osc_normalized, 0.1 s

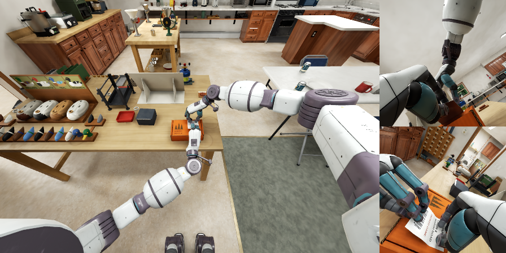R 715 -27 888, 1 3 -100, 6 100 3, 15, tips 21 40 153, 30 76 155, 6 76 155. L 631 -33 907, 92 2 -40, -40 0 -92, 0, tips 22 -47 153, 30 -64 154, 6 -64 153. Base. Head 0 50. Camera 117 0 1535, 64 0 -77, 0 -100 0

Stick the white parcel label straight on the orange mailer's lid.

[0.000, 0.000, 0.000, 0.000, 0.000, 0.000, 0.72, 0.000, 0.000, 0.000, 0.000, 0.000, 0.000, 0.000, 0.000, 0.000, 0.000, 0.000, 0.000, 0.000, 0.000, 0.000, 1.00, -0.006, 0.013, 0.000, 0.000, -0.006, 0.000, 0.000, -0.006, 0.006, 0.000, 0.000, 0.000, 0.000, 0.000]
